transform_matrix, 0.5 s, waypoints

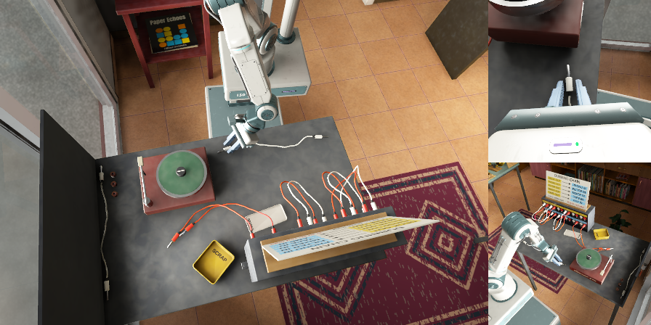R 415 -140 15, 18 -54 -82, -95 -30 -1, 23. Camera 881 -195 1020, -37 9 -93, 12 99 5
matrix: 0.246 -0.953 0.178 0.415 -0.784 -0.304 -0.541 -0.140 0.570 -0.006 -0.822 0.015; gripper: 0.023

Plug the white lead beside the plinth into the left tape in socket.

matrix: 0.246 -0.953 0.179 0.415 -0.785 -0.304 -0.541 -0.140 0.569 -0.008 -0.822 0.014; gripper: 0.000
